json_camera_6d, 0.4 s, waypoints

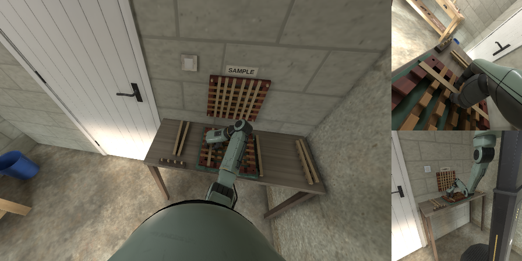R 94 103 909, -6 53 84, -98 -19 5, 5, tips 20 40 149, 21 73 150, 8 54 76, -14 52 67. Base. Head 1 49. Camera 796, 0 -66 -76
{"arm": {"position": [0.094, 0.103, 0.909], "rotation": [-0.181, 0.824, -0.536, -0.982, -0.185, 0.046], "gripper": 0.005, "thumb": [0.020, 0.040, 0.149], "index": [0.021, 0.073, 0.150], "middle": [0.008, 0.054, 0.076], "ring": [-0.014, 0.052, 0.067]}, "base": [0.000, 0.000, 0.000], "head": [0.022, 0.856]}

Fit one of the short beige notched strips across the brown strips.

{"arm": {"position": [0.094, 0.100, 0.905], "rotation": [-0.181, 0.825, -0.536, -0.982, -0.186, 0.046], "gripper": 0.006, "thumb": [0.020, 0.040, 0.148], "index": [0.021, 0.074, 0.150], "middle": [0.008, 0.053, 0.076], "ring": [-0.014, 0.052, 0.067]}, "base": [0.000, 0.000, 0.000], "head": [0.022, 0.859]}
